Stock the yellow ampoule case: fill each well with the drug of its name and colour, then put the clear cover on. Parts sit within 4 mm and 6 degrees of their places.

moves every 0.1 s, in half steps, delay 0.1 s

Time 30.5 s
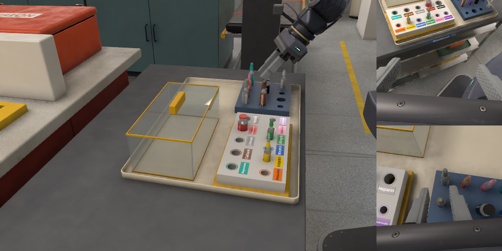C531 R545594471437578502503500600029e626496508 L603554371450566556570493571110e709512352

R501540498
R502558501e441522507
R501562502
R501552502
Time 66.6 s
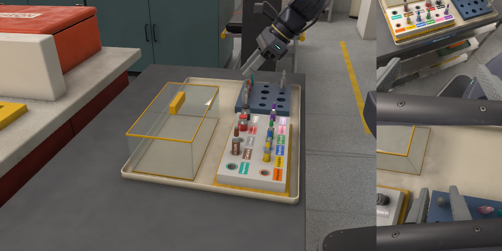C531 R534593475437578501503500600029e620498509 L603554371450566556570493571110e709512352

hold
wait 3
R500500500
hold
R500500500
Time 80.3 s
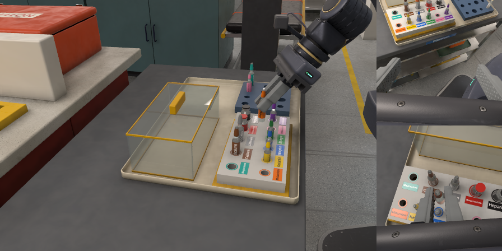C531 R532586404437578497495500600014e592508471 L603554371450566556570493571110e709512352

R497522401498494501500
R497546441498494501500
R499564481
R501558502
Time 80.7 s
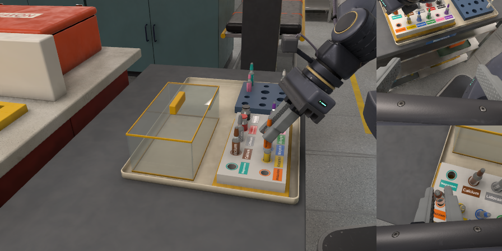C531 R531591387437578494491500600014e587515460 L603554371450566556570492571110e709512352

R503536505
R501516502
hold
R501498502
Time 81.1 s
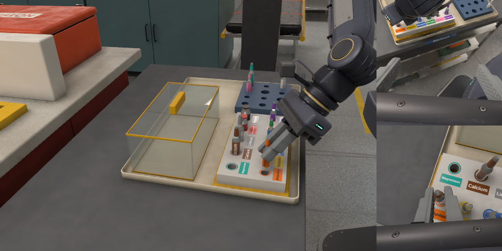C531 R531601387437577494490500600014e585518458 L603554371450566556570492571110e709512352

hold
R501498502
hold
R501498502
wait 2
R501502502
R501506502
R501512502
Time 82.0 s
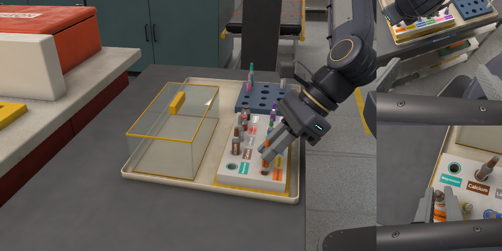C531 R531601387437577494490500600014e585518458 L603554371450566556570492571110e709512352

R501514502
R503520503
R503524503
R501524502
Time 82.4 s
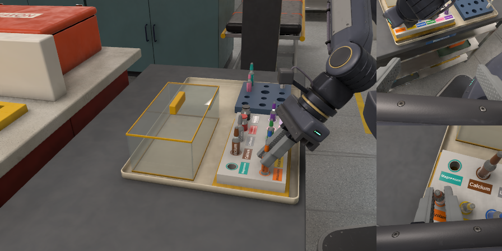C531 R531605387437578494490500600014e584520457 L603554371450566556570492571110e709512352

R501518502500500500512
R501510502
hold
hold
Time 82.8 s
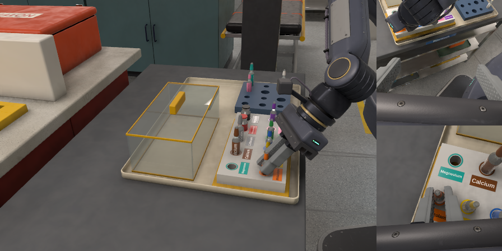C531 R531609387437578494490500600014e583521456 L603554371450566556570492571110e709512352

hold
R502498501
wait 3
R501480502
R501458502
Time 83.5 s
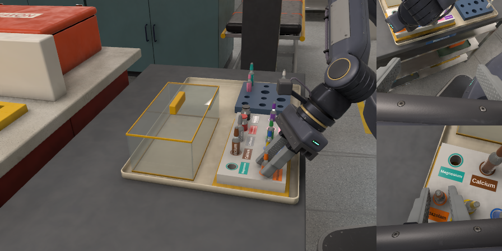C531 R531609387437578494490500600026e584521456 L603554371450566556570492571110e709512352

R503428505
R504412516500502500500
R505428552500504500500
R506456590500506500500
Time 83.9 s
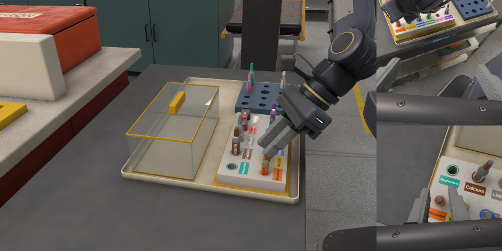C531 R532593389437577494491500600026e588514463 L603554371450566556570492571110e709512352

R508476611500508500500
R510490612501508498500
R511498614501508498500
R511502616501508498500
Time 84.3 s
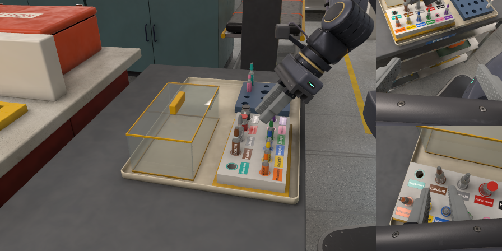C531 R533589412437578497496500600026e595506481 L603554371450566556570492571110e709512352

R511502616500508500500
R509502614500506500500
R509504614501506498500
R509506614501508498500
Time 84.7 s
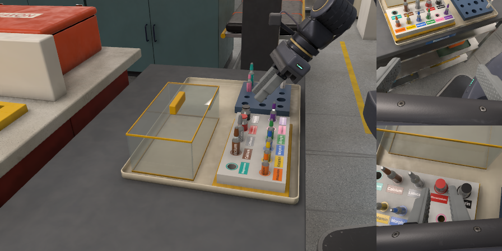C531 R535590434437578500501500600026e603501492 L603554371450566556570492571110e709512352

R509506616501508498500
R509504614500508500500
R509506614500508500500
R510506612501508498500
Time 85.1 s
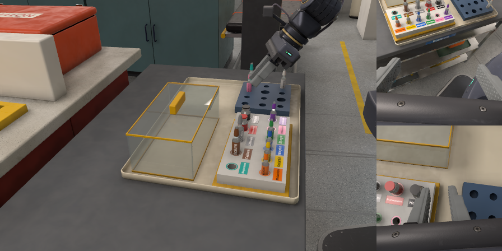C531 R537591461438578504507501600026e618497505 L603554371450566556570492571110e709512352

R510506612501508498500
R509506607500508500500
R510506599500506500500
R507504580501504498500
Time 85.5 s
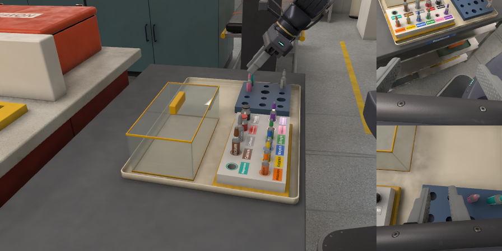C531 R539593485439579507513500599026e628496509 L603554371450566556570493571110e709512352

R506502556501504498500
R504500537
R501500519502502501500
hold
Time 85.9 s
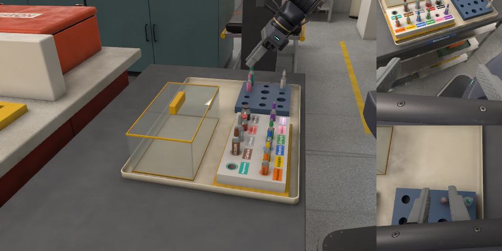C531 R540593495440579508514500599026e631495510 L603554371450566556570493571110e709512352

hold
R502498499
R502502499
R501520498
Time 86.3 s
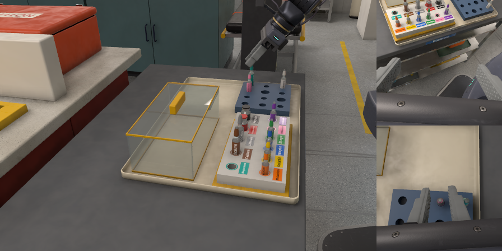C531 R540593496440579509515500599026e630495510 L603554371450566556570493571110e709512352

R500544500
R500564500500502500500
R502572501
R501560498
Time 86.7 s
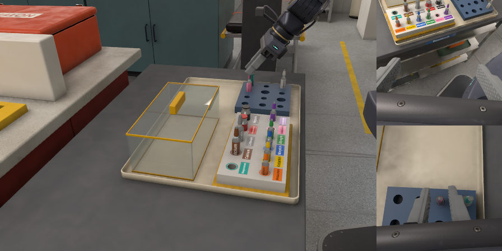C531 R539602496440579510515500599026e623498510 L603554371450566556570493571110e709512352

R501538498
R500518500
hold
R502498501
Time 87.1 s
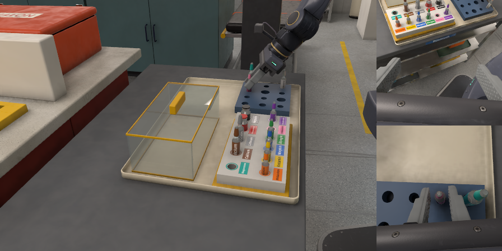C531 R539612496440579510516500599026e615502513 L603554371450566556570493571110e709512352

R502498501499498502485
hold
R502500501500500500500
hold
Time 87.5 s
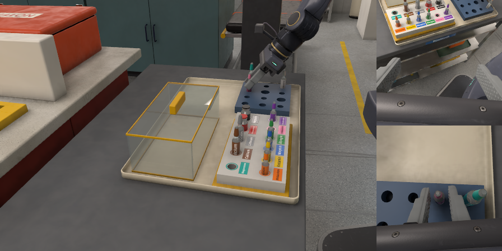C531 R540612496439579509515500599026e615502513 L603554371450566556570493571110e709512352

hold
hold
R500498500500500500497
R500498500500500500497
hold
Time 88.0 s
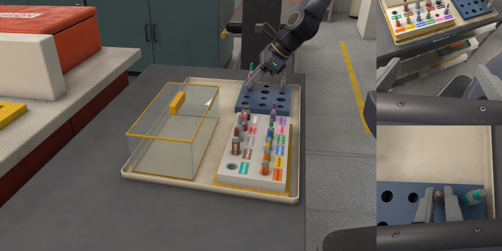C531 R540612496439579510515500599014e615502513 L603554371450566556570493571110e709512352

hold
R502482501
R502460501
R502432501
R502412494
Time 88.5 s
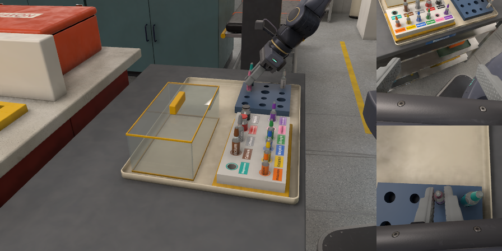C531 R540608496439579510515500599014e618500511 L603554371450566556570493571110e709512352

R502414467498496499500
R505430437499492498500
R506452410501490498500
R507472395500490500500
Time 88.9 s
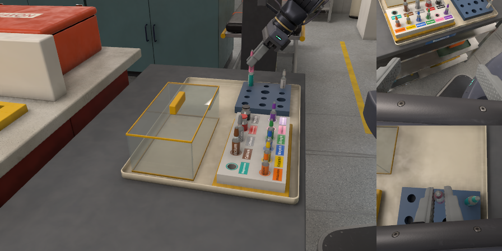C531 R540589487439579507512500599014e632495508 L603554371450566556570493571110e709512352

R506484391500490500500
R506488391500488500500
R506490389500488500500e453508484
R506494389500488500500
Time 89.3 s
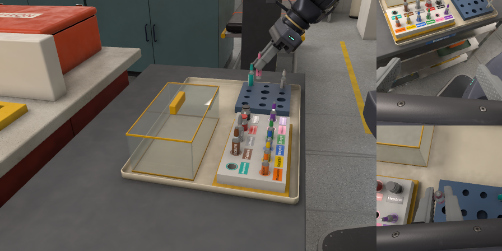C531 R541586466439579503505500600014e626495505 L603554371450566556570493571110e709512352

R506498391500488500500
R508502392498488499500
R508516398498488501500
R506534410499490502500
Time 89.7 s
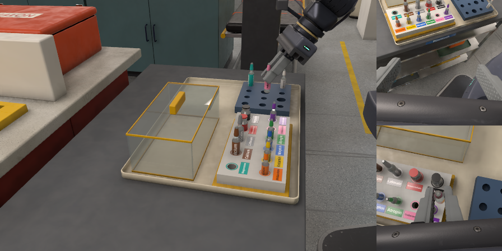C531 R543586443439579498496500600014e614497499 L603554371450566556570493571110e709512352

R504552447500494500500
R502560480
R502550501
R503534503
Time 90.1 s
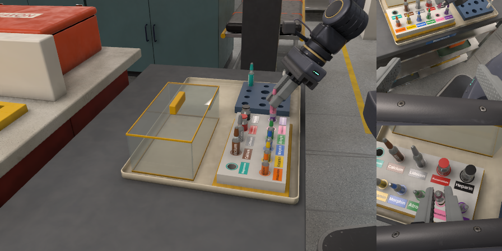C531 R543596430439579495491500600014e603501489 L603554371450566556570493571110e709512352

R501516502
hold
hold
hold
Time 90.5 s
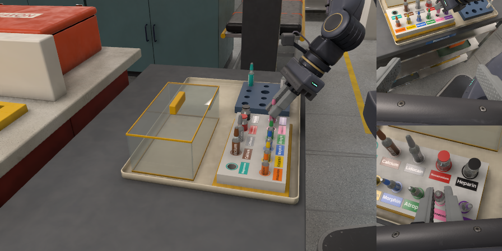C531 R543600430439579495491500600014e600502488 L603554371450566556570493571110e709512352

R501502502
R502508501
R500514500
R500516500
R501520502
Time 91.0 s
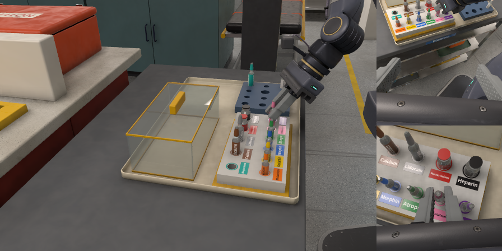C531 R543603430439579495491500600014e599503487 L603554371450566556570493571110e709512352

R503524503
R502524501
R502518501500500500512
R502512501
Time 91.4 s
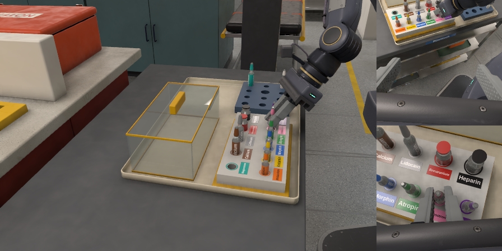C531 R543608430439579495491500600014e596505485 L603554371450566556570493571110e709512352

hold
hold
hold
hold
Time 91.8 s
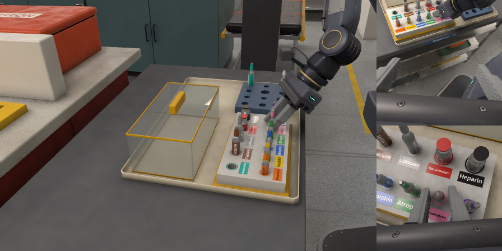C531 R543609430439579495491500600026e595506485 L603554371450566556570493571110e709512352

hold
hold
hold
hold
hold
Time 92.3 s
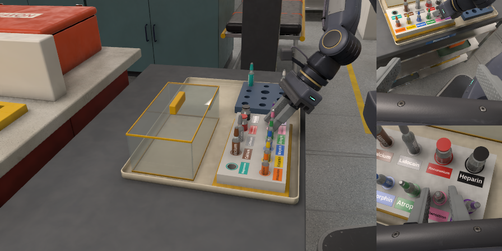C531 R543609430439579495491500600026e595506485 L603554371450566556570493571110e709512352

hold
R501484502
R501462502
R501434502
R502418509
